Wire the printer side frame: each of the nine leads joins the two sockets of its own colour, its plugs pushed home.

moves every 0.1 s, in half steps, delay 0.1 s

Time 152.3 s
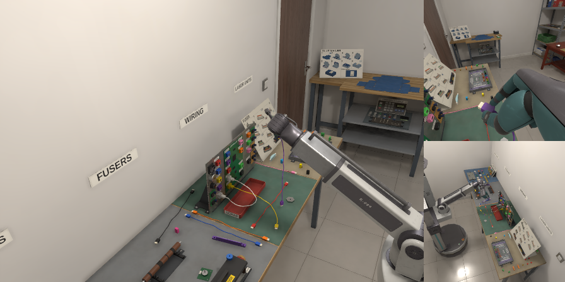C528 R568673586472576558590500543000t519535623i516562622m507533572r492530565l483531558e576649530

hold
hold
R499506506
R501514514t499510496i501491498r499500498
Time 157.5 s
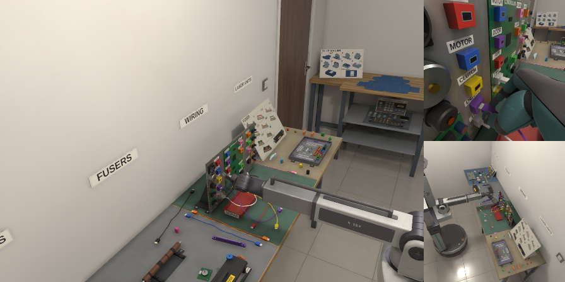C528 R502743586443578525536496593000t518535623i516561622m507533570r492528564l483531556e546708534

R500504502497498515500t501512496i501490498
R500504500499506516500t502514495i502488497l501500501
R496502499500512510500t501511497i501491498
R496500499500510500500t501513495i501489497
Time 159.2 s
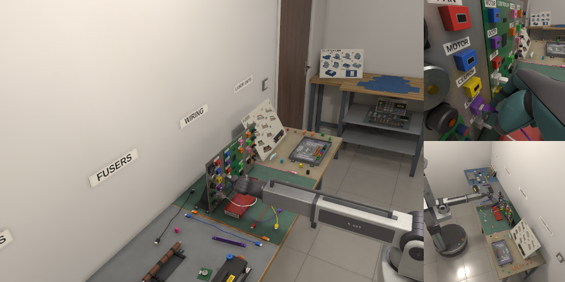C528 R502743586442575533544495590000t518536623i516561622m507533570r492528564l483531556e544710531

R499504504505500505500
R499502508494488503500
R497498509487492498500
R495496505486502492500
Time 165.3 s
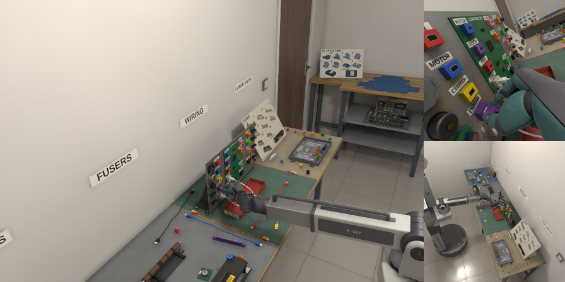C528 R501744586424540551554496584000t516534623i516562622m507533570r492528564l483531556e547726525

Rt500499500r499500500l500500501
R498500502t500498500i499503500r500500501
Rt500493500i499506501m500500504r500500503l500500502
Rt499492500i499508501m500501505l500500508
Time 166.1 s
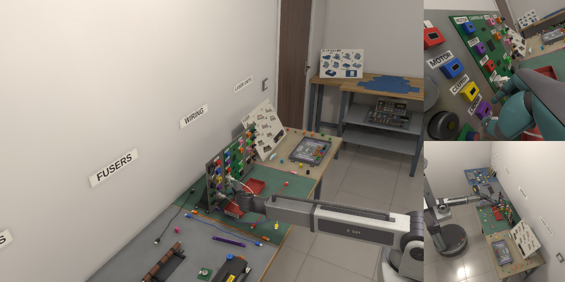C528 R500744586424540551554496584010t515526622i515570623m507534580r491529573l482531565e547726526

R500500500r500501503l500501502
R504500499r500501503l500501502
R513502492498500500500m500501502r500501503
R522504486496502501500m500501502l501500503
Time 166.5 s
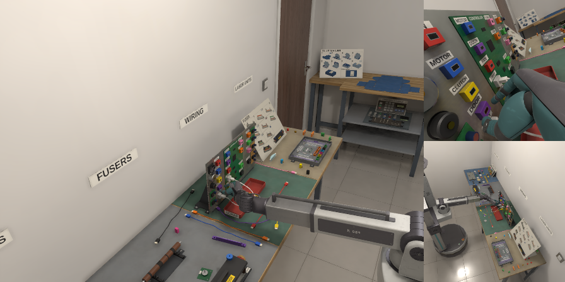C528 R501744586424540551554496584010t515526622i515569623m506535585r492531576l482532568e549726525

R523502484494502499500
R522502486494502499500l500500502
R515502491l500500501
hold
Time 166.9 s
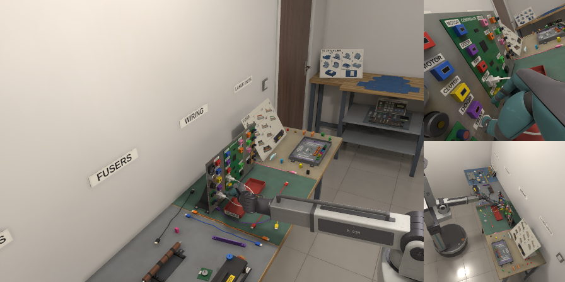C528 R506745582424542550555499584011t515526622i515569623m506536587r492531578l482532570e552725522

hold
hold
R495502495494500491500t500502501i501498500
R490502488488500480500t500504499i501492499m500500499r500500499
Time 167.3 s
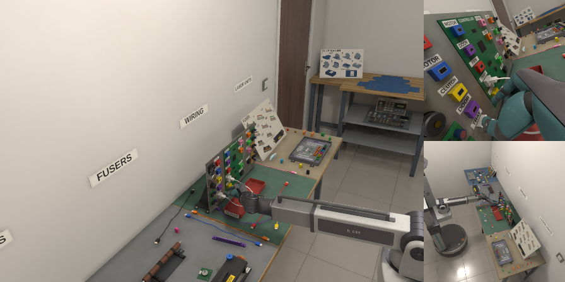C528 R506745582426545549555499584010t515527622i515569623m506536587r492531578l482532570e552724522

R485502482485500472500t500501500i500498500m500501500
R484502480482500469500t500501500
R484504480482498467500
R482504481482498467500
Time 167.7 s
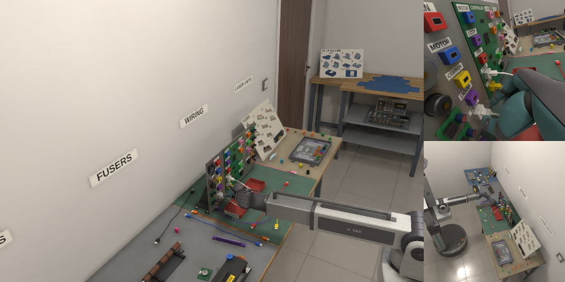C528 R504746578436563543555498584008t515529622i515566623m506537587r492531578l482532570e546718521

R481510485482500467500
R480516491482500467500
R479520498482500467500
R480526502482498467500
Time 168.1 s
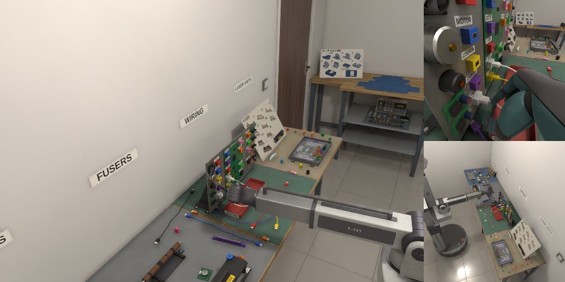C528 R500750574457584532553495585008t515529622i515566623m506537587r492531578l482532570e533711523

R479530506482498467500
R479532508482500467500
R479534508484500470500
R481534509488500478500
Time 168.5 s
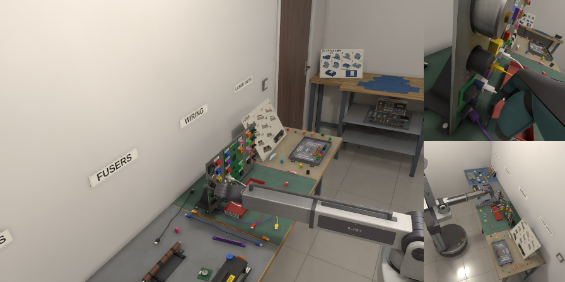C528 R496757575478596520551494586008t515529622i515566623m506537587r492531578l482532570e519712530

R486530511491500485500
R488526510495500493500
R492520510497500496500
R493516507497500496500
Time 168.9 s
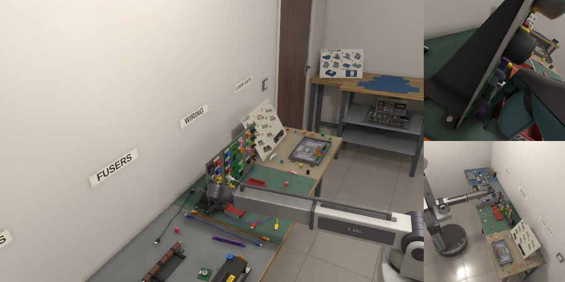C528 R494763577486598515551494586008t515529622i515566623m506537587r492531578l482532570e513716533

R497510505
hold
R500500502
hold
R500502502
R499510504
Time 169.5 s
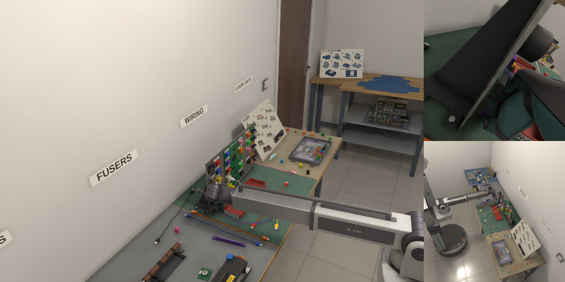C528 R493765577487598515551494586008t515529622i515566623m506537587r492531578l482532570e512717534

R499518506
R497520507
R497518505
R499514504
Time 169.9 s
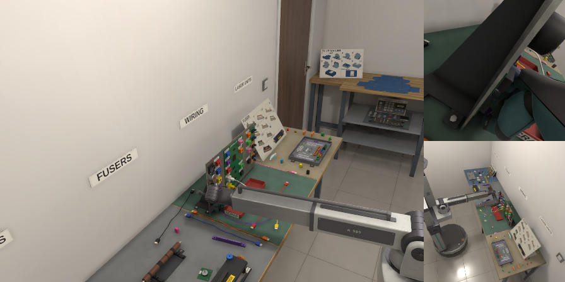C528 R493768578487598515551494586008t515529622i515566623m506537587r492531578l482532570e512721535

R500512502
hold
R500506502
hold
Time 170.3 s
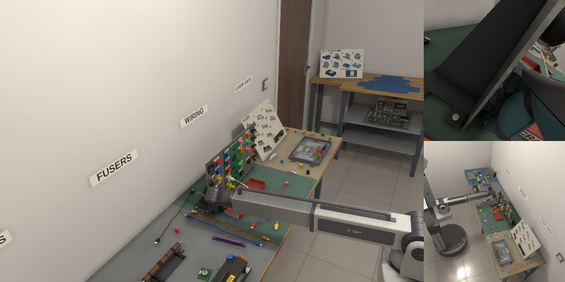C528 R493770578486598515551494586007t516529622i515566623m506537587r492531578l482532570e512722535

Rt499499501
Rt499500501i500498500
Rt499504500i501495499
Ri501495499
Rt499505500i500497500
Rt500503499i500503500m500499500
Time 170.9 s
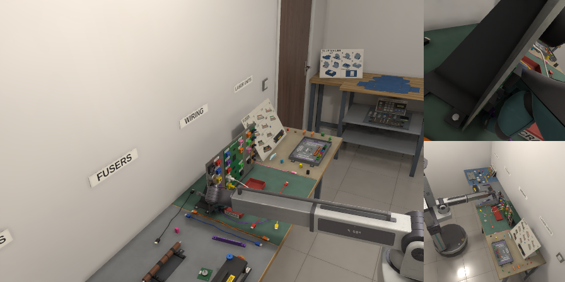C528 R493770578486598514551494586005t516530622i516563622m506537587r492531578l482532570e512722535

Rt500509497i500496499m500498497r500499497l501500498
Rt501515494i502489497m500498496r500499496l501499496
Rt501518494i502485496m500498496r500499496l502499496
Rm500498496r500499496l502499496
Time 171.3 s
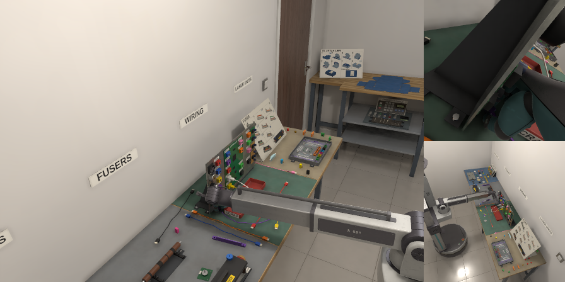C528 R493770578486598514551494586000t516534621i516561622m506535584r492530575l482532567e512722536

Rm501498496r500499496l502500496
R500502502t501513496i502487497m501499496r500499496l501499496
R504496499m500499496r500499496l501499496
R507490495m500499496r500499496l500499496
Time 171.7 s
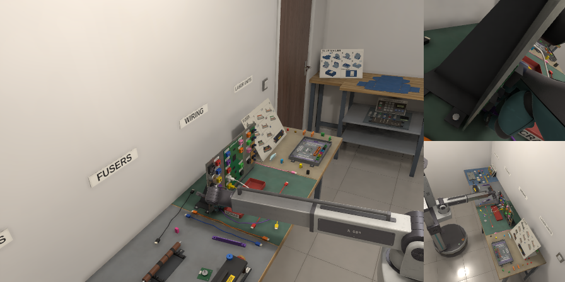C528 R493770578486598514551494586000t516535621i516562622m507533579r492529571l484530562e512722535

R506478491501500504500t501512496i502490498m500499496r500499496
R506468489503500506500t500508497i500496499m500499496r500499496
R506464487503500506500t500506498i500498500m500500496r500500496l500501499
R506464487503502506500
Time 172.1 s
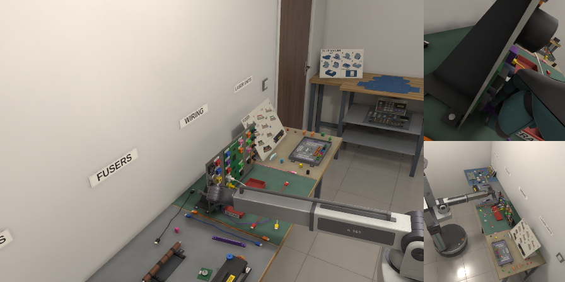C528 R494765576484597516551494586000t516534622i516561622m507532574r492528567l483530558e515717532

R504472489501502506500l500501501
R501482494501500504500r500501498
R499492496
hold
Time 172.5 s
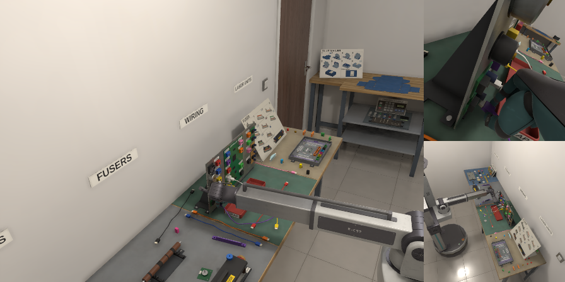C528 R495760574481597517552495585000t515534621i516562622m507532572r492529566l483531558e516713530

hold
R500500502
hold
hold
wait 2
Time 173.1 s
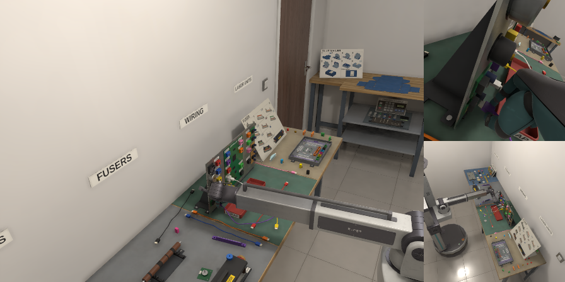C528 R495760574481597517552495585000t515534621i516562622m507532572r492529565l483531558e516713530

hold
hold
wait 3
Rt502505498
hold
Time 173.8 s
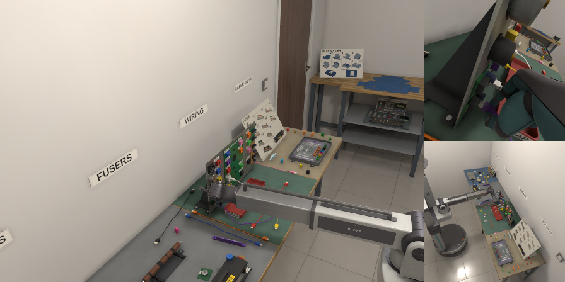C528 R495760574481597517552495585000t515534621i516562622m507532572r492529565l483531558e516713530

hold
hold
hold
hold
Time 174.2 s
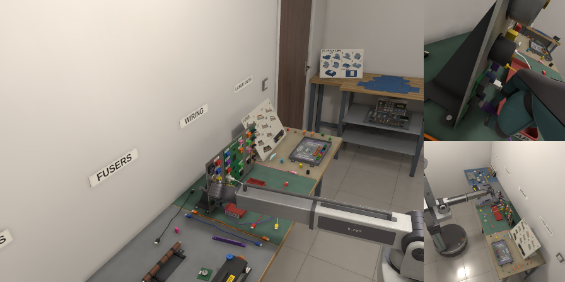C528 R495760574481597517552495585000t517534621i516562622m507532572r492529565l483531558e516713530

R499496486500496502500
R497492470498490502500
R492492457498484500500
R487496452498478500500t499505499
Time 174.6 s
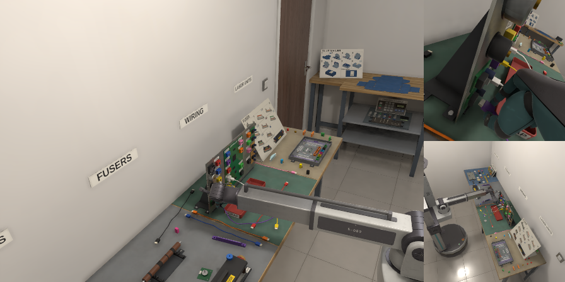C528 R494758570479597515547496588000t517534621i516562622m507532572r492529565l483531558e518712525

R480504447498472500500
R474510446498466500500t500507499i501494499
R470512448496464499500
R468512449496464499500t501510497i501492498
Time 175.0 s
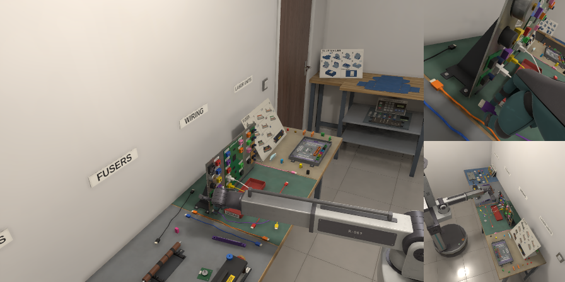C528 R490759559477597510530497595000t516534622i516562622m507532572r492529565l483531558e521713518

R466514449498464500500t501512496i501490497m500500499r499500498l501500500
R466516449498464500500t501513496i502488497m500500498
R469518455498468500500t501514495i502486496l501500499
R477524463498474500500t502515494i503485496r500500498
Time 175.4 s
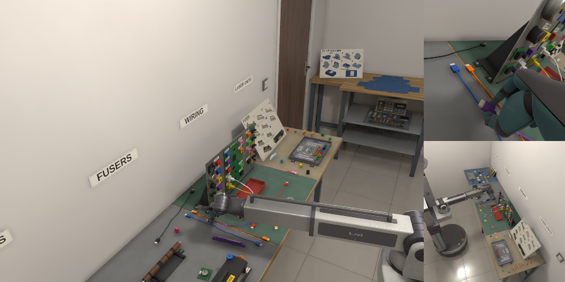C528 R483762547476597502503499600000t516535622i516561622m507532571r492529565l483531558e522715511

R488530480498484500500t502513495i502486496
R495532495498494500500t502511496i502488497m500500499r500500498
R498526500t501506498i500493498
R500516502m500500501l500500501
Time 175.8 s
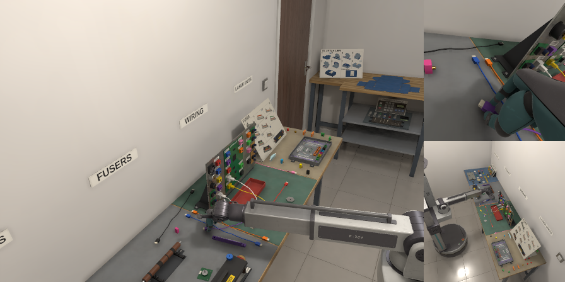C528 R479769542476597498490500600000t516536622i516562622m507532570r492529564l483531557e522721509

Rr499501500l500500502
Rt501507498i501492498m500500502
R500504502t501509497i502490498m500500501r500500499l501500501
Rt501511496i502488497m500500499r500500498
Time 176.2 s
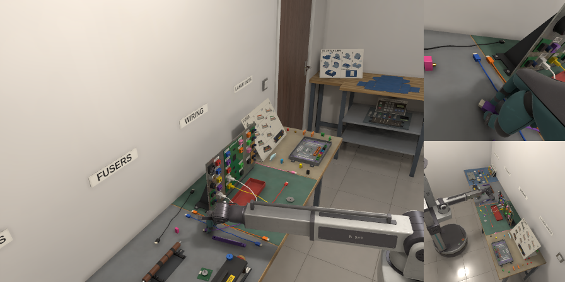C528 R480770542476597498490500600000t516535622i516562622m507532572r492529565l482531558e522721509

Rt501509497i501490498m500500499r500500499l501500500
Rt500503499i500497499l500500501
Rt500499500i500501500m500500501r500500501
hold
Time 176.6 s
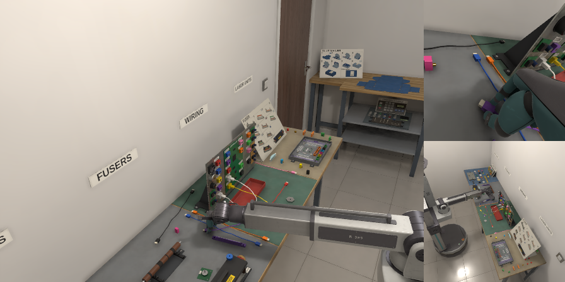C528 R480770542476597498490500600000t516535622i516563622m507532571r492529565l482531557e522721509

Rt500498500i500501500
hold
Rt500496501i500502500
hold
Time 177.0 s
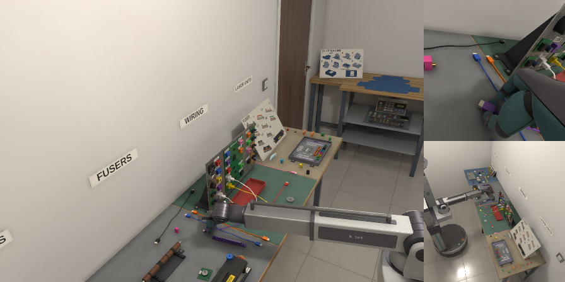C528 R480770542476597498490500600000t516535621i516565622m507533572r492529566l482531558e522721509

Rt500495501
hold
Rt499494501i500499500
R500500500499502508500i500498500
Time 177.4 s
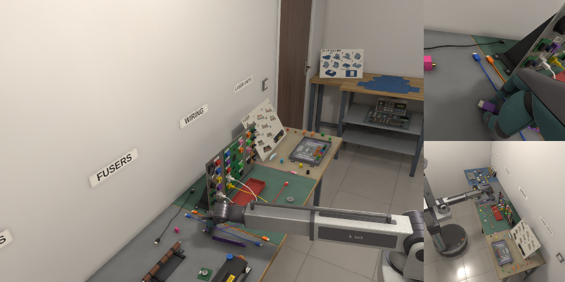C528 R480770542476597498490500600000t516534621i516566622m507533572r492529566l482531558e522721509

R502496500499504516500t499494502i500497500
R504496501498504525500
R504500501497506531500t500499500
R504502501498506535500t501503499
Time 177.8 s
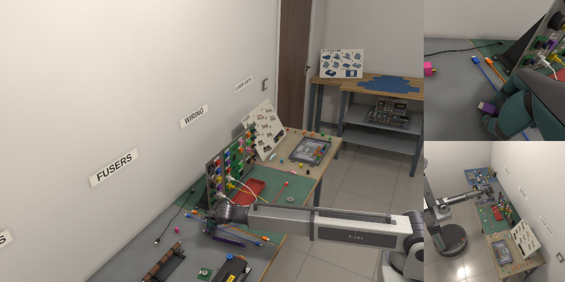C528 R480770542465594498492500600004t515528623i516564622m507532572r492529566l482531558e527722508

R504502501498506535500i500499500
R504502501498506533500t500501500i500501500m500500503r499500502l500500502
R504504499497506529500t500497500i500502500m500502505r499500503l500501504
R502506500499504518500
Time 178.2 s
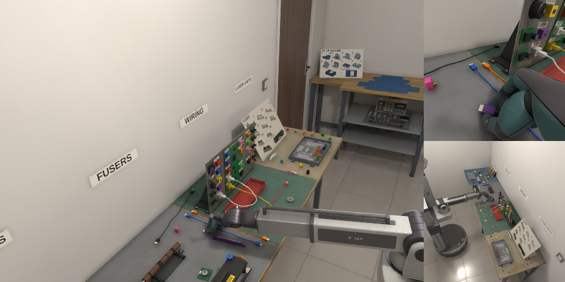C528 R480770542443582499497500600002t516531622i516563622m507532572r492529566l482531558e536728507

R500510502t499497500i499503500m499502508r500500505l500501504
R498506502500500502500
Rm500501505r500501503l501500505
R498504502t499498500i500501500r500502503l500500504
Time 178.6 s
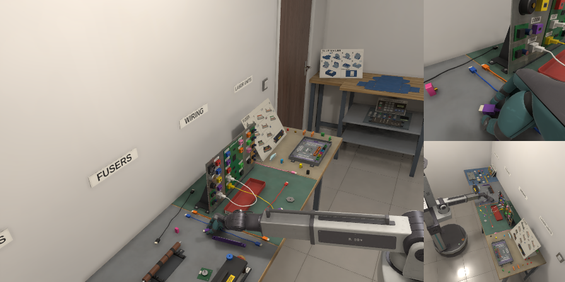C528 R480770542436577499499500600007t516528622i515566623m506535581r492529572l482532563e539731507

Rt498498500m500500501r500501502l500500504
Rl500500502
R498506502500498500500
Rt498500501i500499500m500501504r500501503l500501504
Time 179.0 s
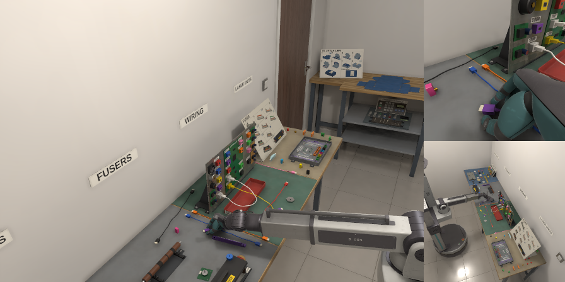C528 R480771542436576499499500600008t517527621i515567623m506535583r492530575l482531567e539731507

R498506502500498498500t498503501i500496500
hold
Rt498504500i501495499
Rt498505500i501495499
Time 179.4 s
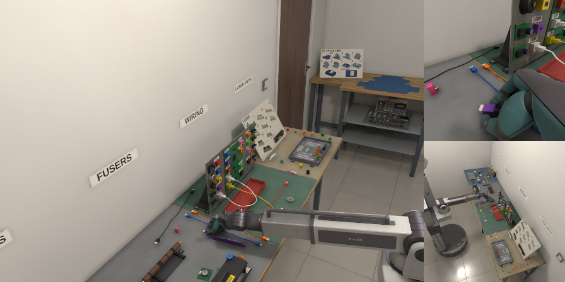C528 R480770542435576498497500600006t517529622i515564622m506536587r492531578l482532570e539731507

Rt498505500
Rt498506500i500503501
R497508505t498507499i499504501
Rt498502499i500502500
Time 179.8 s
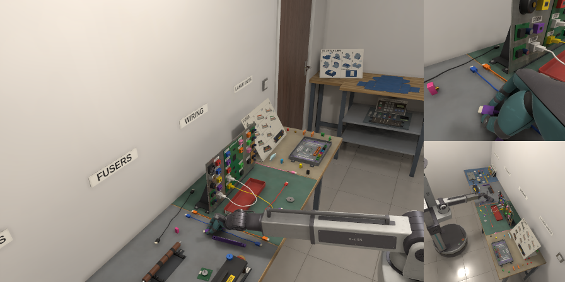C528 R480770542435576498497501600003t517530623i516561622m506536587r492532578l482532571e539731507

Ri500497500
Ri500499500
Ri499501500
Rt497501500i500499500
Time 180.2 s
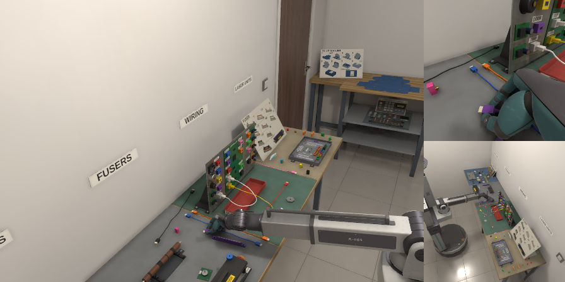C528 R480771542435576498497501600003t518531622i516562622m506536587r492532578l482532571e539731508

Ri501496499
hold
hold
Rt498507498i500498500m500500499r500500499l501500500
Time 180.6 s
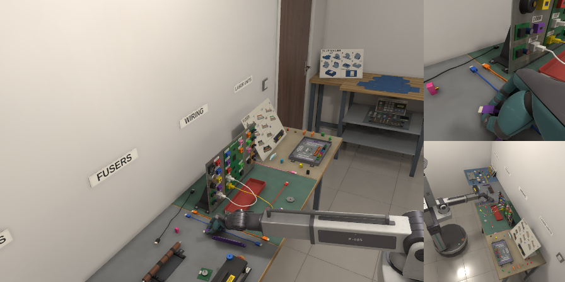C528 R480771542435576498497501600002t518531622i516560622m506536587r492532578l482532571e539731508

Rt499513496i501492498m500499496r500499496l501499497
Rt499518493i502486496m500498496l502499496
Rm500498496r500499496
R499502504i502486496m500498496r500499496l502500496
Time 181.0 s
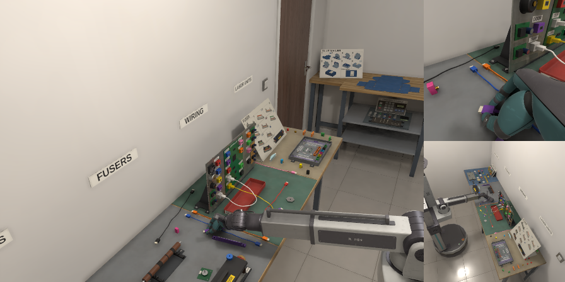C528 R480771542435576498497501600000t518532622i516559622m506535584r492531576l482531568e539731507

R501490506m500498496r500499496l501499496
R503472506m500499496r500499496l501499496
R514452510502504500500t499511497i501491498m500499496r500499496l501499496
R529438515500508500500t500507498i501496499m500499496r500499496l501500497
